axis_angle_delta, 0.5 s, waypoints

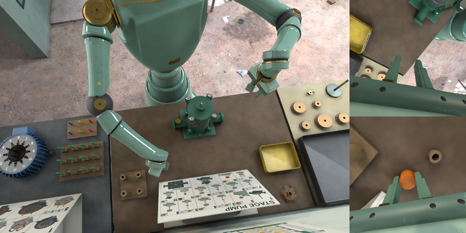R 549 -251 19, 0 -1 -100, -70 71 -1, 31. L 470 211 286, 0 1 -100, -100 -8 0, 30. Base. Camera 727 -230 1078, -34 13 -93, 40 92 -2

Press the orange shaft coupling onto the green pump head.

right position: -0.3 0.7 4.7; rotation: -0.02 -0.03 1.00 1.5; gripper: 2.1
left position: 0.0 0.0 0.0
base: 0.0 0.0 0.0
